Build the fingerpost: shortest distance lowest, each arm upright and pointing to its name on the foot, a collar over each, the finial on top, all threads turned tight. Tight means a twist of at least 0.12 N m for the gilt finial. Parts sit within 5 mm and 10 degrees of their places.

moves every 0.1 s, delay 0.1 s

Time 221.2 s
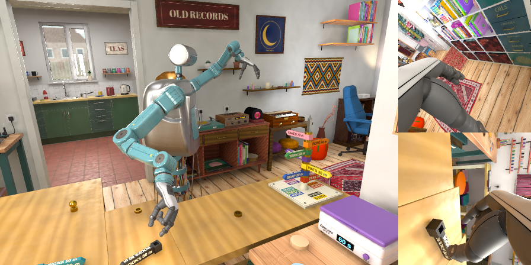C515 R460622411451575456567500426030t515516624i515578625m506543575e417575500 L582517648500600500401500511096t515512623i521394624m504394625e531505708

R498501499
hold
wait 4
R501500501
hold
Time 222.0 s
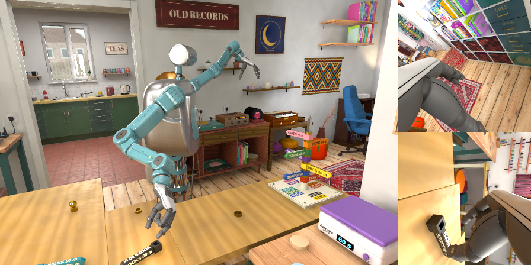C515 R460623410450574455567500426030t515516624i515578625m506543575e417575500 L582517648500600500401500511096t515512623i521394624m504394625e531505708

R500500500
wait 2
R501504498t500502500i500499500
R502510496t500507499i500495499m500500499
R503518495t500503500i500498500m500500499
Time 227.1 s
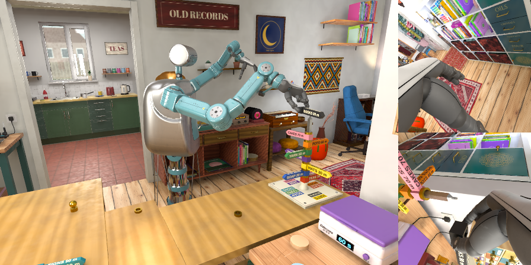C515 R607542488519570431596500526011t515529624i515565625m507545563e523549497 L582517648500600500401500511096t515512623i521394624m504394625e531505708

R520497516500488499500
R510499508
R504500502500498500500
hold
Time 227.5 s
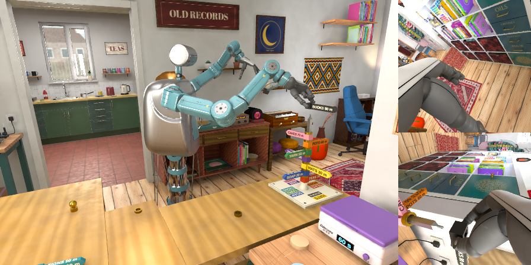C515 R615540495529570434592500540011t515529624i515565625m507545563e525548500 L582517648500600500401500511096t515512623i521394624m504394625e531505708

hold
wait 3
R499501500
hold
hold
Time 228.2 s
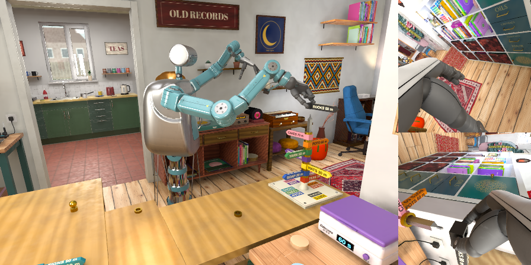C515 R614541495529570434592500540011t515529624i515565625m507545563e525548500 L582517648500600500401500511096t515512623i521394624m504394625e531505708

hold
R501506498500499499500
R502513497501498499500
R502518498
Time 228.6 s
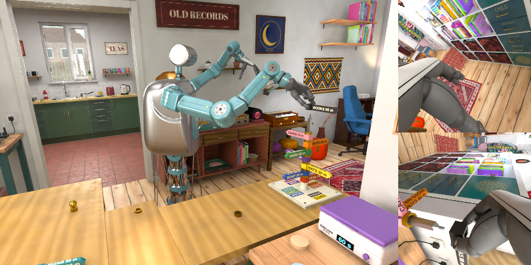C515 R615543494530570435591499541011t515529624i515565625m507545563e524550499 L582517648500600500401500511096t515512623i521394624m504394625e531505708

R501519499
R500519500
R500518500
R500519500
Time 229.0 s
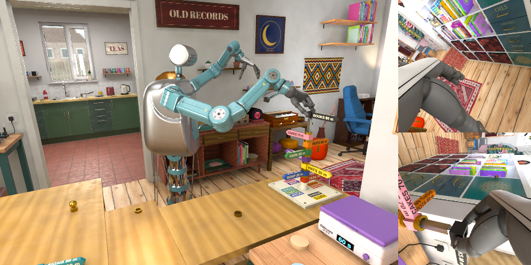C515 R615551494531570435591499542011t515529624i515565625m507545563e522555498 L582517648500600500401500511096t515512623i521394624m504394625e531505708

R500521500
R500526500
R500528500t500513497i502488497
R500523500t500504499i501496499
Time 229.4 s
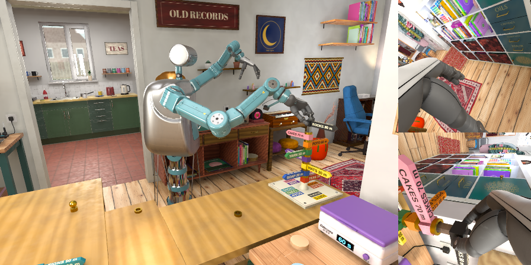C515 R615562494530570435591499542011t515529624i515565625m507545563e519561497 L582517648500600500401500511096t515512623i521394624m504394625e531505708

R500514500t500499500i500501500
R500507500t500498500i500501500
Rt500498500i500502500
Rt500498500i500502500
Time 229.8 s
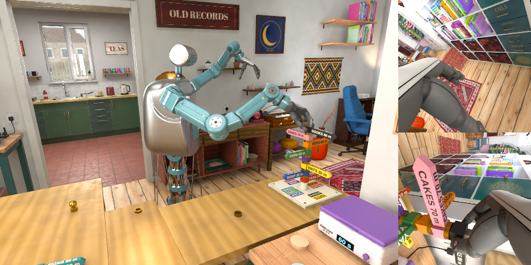C515 R615566494531570435591499542015t515527624i515568625m507545563e518563497 L582517648500600500401500511096t515512623i521394624m504394625e531505708

Rt500498500
hold
Rt500495501i499506501m500500501
Rt500484502i499518502m500499503
Rt500472501i500527501m500499507
Rt501470499i501530498m500499509
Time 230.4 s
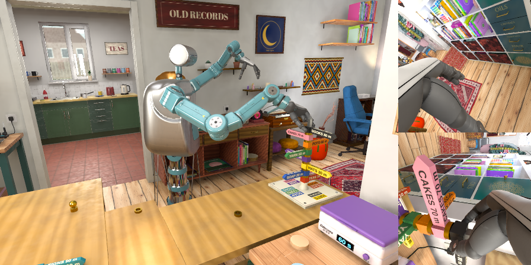C515 R615566494531570435591499542030t515517626i514580627m507544565e518563497 L582517648500600500401500511096t515512623i521394624m504394625e531505708

Rt500475497i501521497
Rm500500505
hold
hold
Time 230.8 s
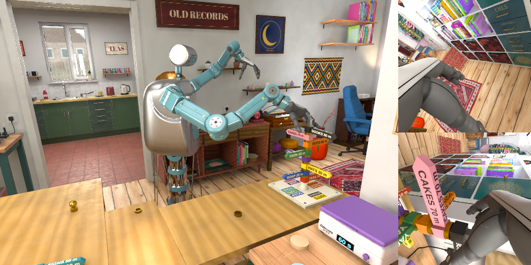C515 R615566494531570435591499542070t515489623i515604624m507543574e518563497 L582517648500600500401500511096t515512623i521394624m504394625e531505708

R498496507t500502501i500496501
R494491514t500508501i500491501
R489487520t500511502i500487501
R484486522501501500500t501513501
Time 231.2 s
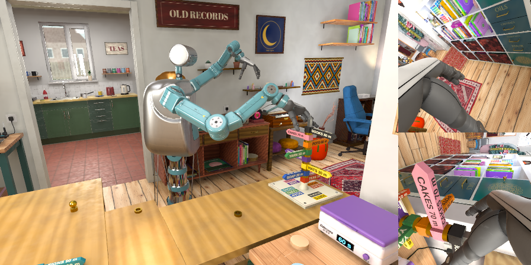C515 R613563497531570435591499542063t515491624i515595627m507543574e518562497 L582517648500600500401500511096t515512623i521394624m504394625e531505708

R471493516504504501500t500510500
R458502507506506502500i500495491
R448511496508507503500t500502497i500491484
R444517490509508504500t501505493i501490483
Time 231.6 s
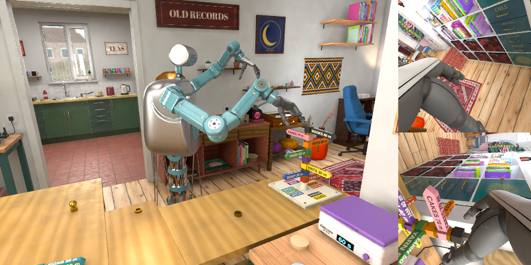C515 R599562503526574438593498537046t515504624i515586622m507543574e511566493 L582517648500600500401500511096t515512623i521394624m504394625e531505708

R443520486510509504500t501511486i500497492e457511476
R443522484510510503500t500511484i500497496
R443522482511510503500t500507491i500499499
R443522482512510503500t499501503i501494497m500500498
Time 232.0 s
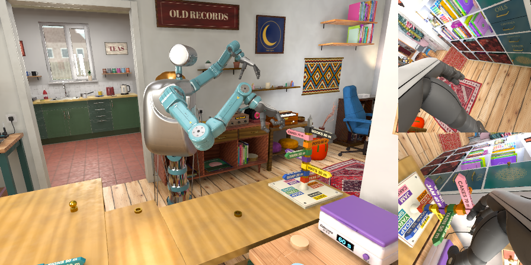C515 R575571496515583447597498524031t516515610i516578609m507543574e492571482 L582517648500600500401500511096t515512623i521394624m504394625e531505708

R445522482512510502500t500501498i500499499m499500500
R446523482512510502500t500502498i501497499m500500499e440508495
R446523482513511502500t500501494i500502500m500500501e443518507
R446524482514511501500t499500501i500498499m500501500e446528520
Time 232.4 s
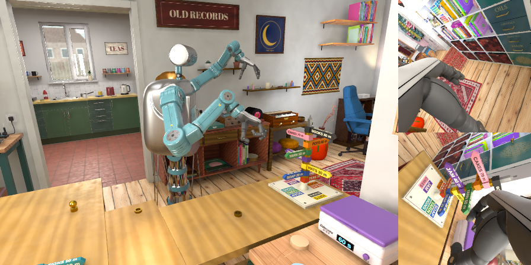C515 R551580488506592461599498510027t516517609i516575607m506543574e466575479 L582517648500600500401500511096t515512623i521394624m504394625e531505708

R445525480515512501500t500500498i500502500m500500501e449533530
R443525480515512500500t500500499e453533538
R443525482514512499500
R443526483513512499500
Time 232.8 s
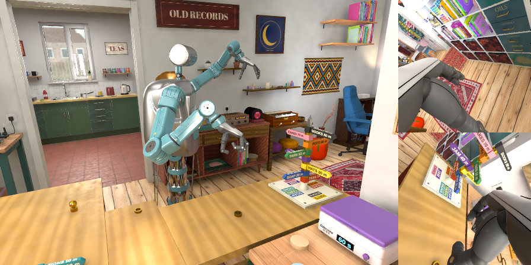C515 R528591480501598481600498493028t516517607i516577607m506543574e445589493 L582517648500600500401500511096t515512623i521394624m504394625e531505708

R442526485512511499500
R441526486511510499500
R441525487510510498500
R441525488510510498500
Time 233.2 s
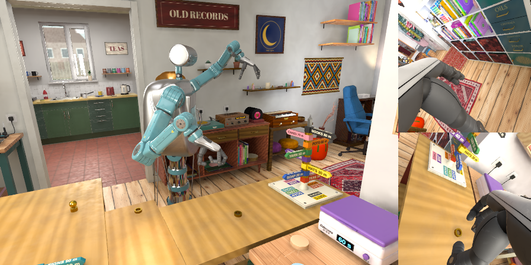C515 R504602473501600499597498477028t516517607i517577607m506543575e429594512 L582517648500600500401500511096t515512623i521394624m504394625e531505708

R442524489510510498500
R442524489509510497500e484500532
R441524490509510496500e487498527
R441524490510510496500e488496520
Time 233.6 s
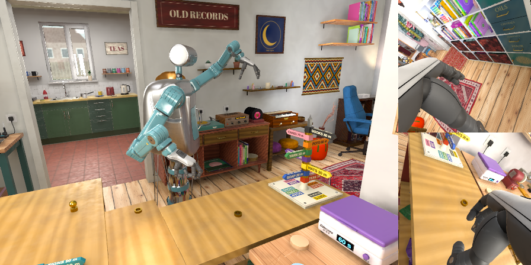C515 R479612468507599513593498463028t516517607i517577607m506543575e420594526 L582517648500600500401500511096t515512623i521394624m504394625e531505708

R441524490511511495500e489494513
R440524490511512494500e490493507
R439523490511513493500e491492500
R440522490512514492500e491491493
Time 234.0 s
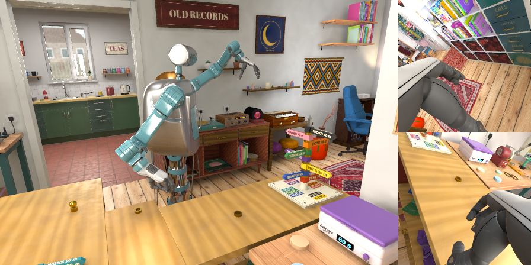C515 R454622463518595527585498448028t516517607i517577607m506543575e416591529 L582517648500600500401500511096t515512623i521394624m504394625e531505708

R444521491512514492500e492490487
R450519492510513492500
R463514494507509494500
R477509496505506497500
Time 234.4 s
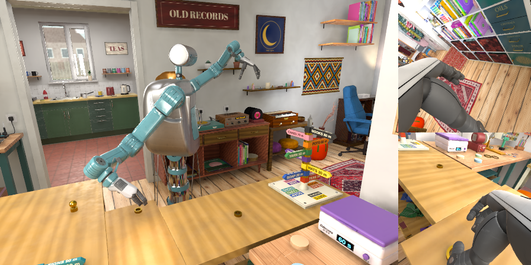C515 R432630459536586537573498432028t516517607i517577607m506543575e413587522 L582517648500600500401500511096t515512623i521394624m504394625e531505708

R489504498503503499500
hold
hold
hold
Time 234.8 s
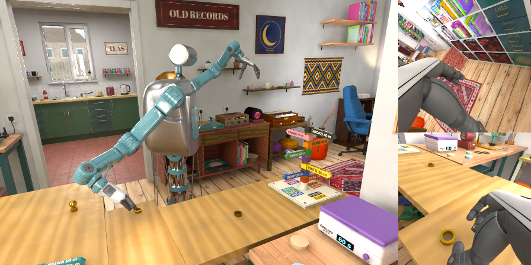C515 R428631458539584538571499429028t516517607i517577607m506543575e413586521 L582517648500600500401500511096t515512623i521394624m504394625e531505708

R505506505t501502499i500499500
R511512509t501504499i500497499m500500498
R513518511500500501500t500502500i499499500m500500499
R512521510t500502500i500498500m500501500
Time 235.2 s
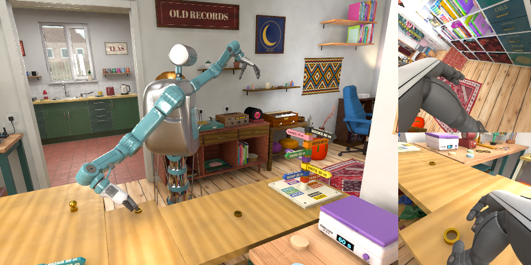C515 R431635460539584538571500429025t517519606i516575607m506543574e414589524 L582517648500600500401500511096t515512623i521394624m504394625e531505708

R508518508t500503500i500496501m500500501
R504512504
Ri501495500
Rt501502500i501495500
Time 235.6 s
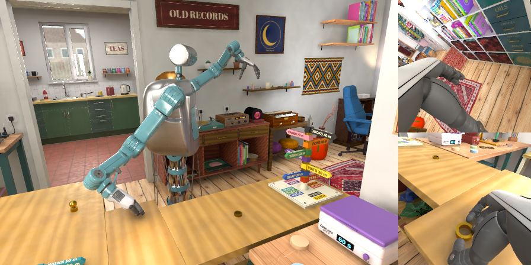C515 R433641463538584538571500429021t517522606i517572608m506543574e416591526 L582517648500600500401500511096t515512623i521394624m504394625e531505708

R500501500i500495500
Rt500503500i500495500
Rt500503500i500495500
Rt499499500i500499500
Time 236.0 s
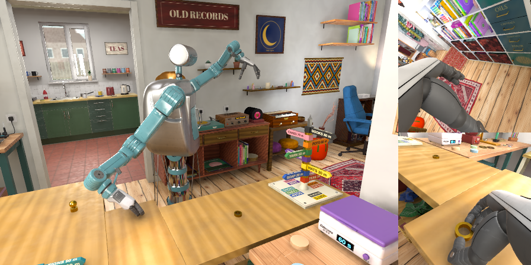C515 R433641463538584538571500429016t517524606i517566608m506543574e416591526 L582517648500600500401500511096t515512623i521394624m504394625e531505708

Rt500501499i501498499m500500499
Rt500504499i501496498m500500497
Rt500506499i501495498
Rt500502500i500497499m500500497
